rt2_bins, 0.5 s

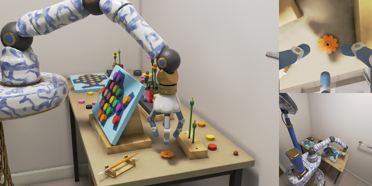R 511 -360 75, -1 1 -100, 65 -76 -1, 55, tips 0 -36 146, 31 18 146, -31 18 147. Base. Camera 152 -1283 535, 27 92 -30, 96 -28 -1

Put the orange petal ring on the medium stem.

0 128 128 125 128 128 128 156 128 128 128 128 128 128 128 128 128 128 128 128
